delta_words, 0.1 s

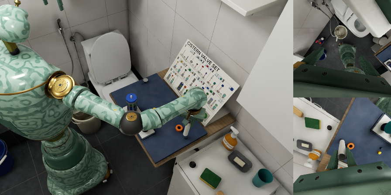R 210 955 582, 0 100 0, -96 0 28, 23. L -528 723 1227, 0 100 0, 87 0 -50, 110. Base. Camera 1115, 1 79 61, 100 -1 0

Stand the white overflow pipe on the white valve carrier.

R left 28 up 42 away 11 ccw 9 close 5 L right 0 B500500500
